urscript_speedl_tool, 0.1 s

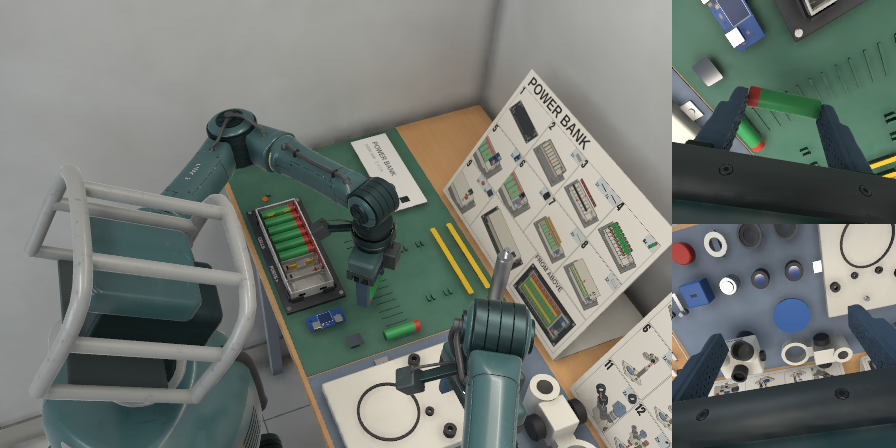R 154 855 415, 0 100 0, -36 0 93, 110. L 50 1062 778, 1 100 0, 38 0 93, 64. Base. Camera 1125, -1 76 65, 100 1 0

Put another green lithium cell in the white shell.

speedl(in_tool([0.000, 0.000, 0.000, 0.00, 0.00, 0.00]), a=5) # right
rq_move(0) # right
speedl(in_tool([0.120, 0.067, -0.003, -0.02, -0.07, -1.77]), a=5) # left
rq_move(128) # left
set_base([0.000, 0.000, 0.00])
